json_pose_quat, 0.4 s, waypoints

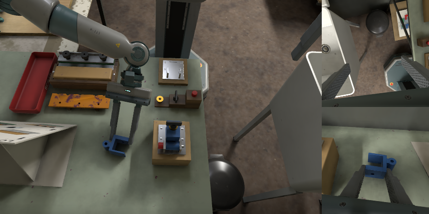R 720 -146 824, 79 -10 -61, -12 -99 0, 48. L 572 337 1095, 0 0 -100, 0 -100 0, 128. Base. Camera 938 -27 1451, -48 -1 -88, -9 100 4
{"right": {"position": [0.720, -0.146, 0.824], "rotation": [0.028, 0.894, -0.054, 0.443], "gripper": 0.048}, "left": {"position": [0.572, 0.337, 1.095], "rotation": [0.000, 1.000, 0.001, -0.001], "gripper": 0.128}, "base": [0.000, 0.000, 0.000]}

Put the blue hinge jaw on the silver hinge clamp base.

{"right": {"position": [0.717, -0.146, 0.835], "rotation": [0.031, 0.894, -0.061, 0.444], "gripper": 0.038}, "base": [0.001, 0.000, 0.000]}
